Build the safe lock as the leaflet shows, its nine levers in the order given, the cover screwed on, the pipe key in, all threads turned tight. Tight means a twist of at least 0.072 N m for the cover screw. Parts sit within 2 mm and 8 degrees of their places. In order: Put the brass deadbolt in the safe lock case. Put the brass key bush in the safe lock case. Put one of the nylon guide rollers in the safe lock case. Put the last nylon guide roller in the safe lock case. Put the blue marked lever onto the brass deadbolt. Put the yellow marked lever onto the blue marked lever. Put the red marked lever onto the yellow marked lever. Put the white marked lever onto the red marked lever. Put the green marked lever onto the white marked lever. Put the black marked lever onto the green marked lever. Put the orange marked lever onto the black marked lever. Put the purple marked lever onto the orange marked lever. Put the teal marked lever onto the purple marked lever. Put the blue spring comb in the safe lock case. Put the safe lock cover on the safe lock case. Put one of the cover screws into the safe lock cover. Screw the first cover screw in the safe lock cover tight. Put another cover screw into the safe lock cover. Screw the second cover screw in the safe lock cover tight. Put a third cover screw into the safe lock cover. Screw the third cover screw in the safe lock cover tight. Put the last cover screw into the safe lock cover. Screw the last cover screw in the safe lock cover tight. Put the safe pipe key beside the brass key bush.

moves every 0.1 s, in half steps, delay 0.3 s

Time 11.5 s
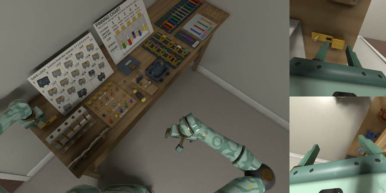C563 R549727307499600500401499516110e605672260 L364760334500600500432500427048e349676269

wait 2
L499512497500498500500
L499526497e505504507
L498530499
L500524500
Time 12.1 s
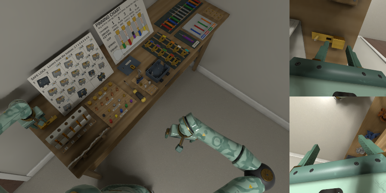C563 R549727307500600500401500516110e605672261 L364761334500600500432500427048e349676269

L501518498
L501512498
L500504500
hold
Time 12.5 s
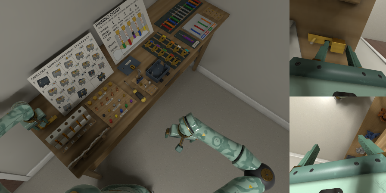C563 R549727307500600500401500516110e605672261 L364767333500600500433500426048e350678271

hold
hold
L500498500500500500474
hold
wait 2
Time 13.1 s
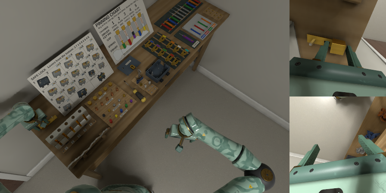C563 R549727307500600500401500516110e605672261 L364768334500600500433500426048e351679271

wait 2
L501480498
L501460498
L500438500
L501422498
L501404498
